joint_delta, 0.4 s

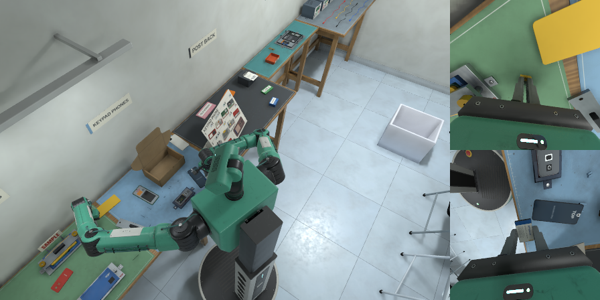R joints 57 35 -74 125 65 -102 -21, 417 -105 119, 0 -1 -100, 96 27 0, 34. L joints 77 54 -105 57 -85 71 -17, 624 580 14, -13 5 -99, -35 -94 -1, 7. Torso joints 735. Base. Camera -413 391 1622, 49 -37 -79, -62 -78 -2

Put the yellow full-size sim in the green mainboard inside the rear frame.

R501499500500501499500498 L492514506518516501666502 B500500500
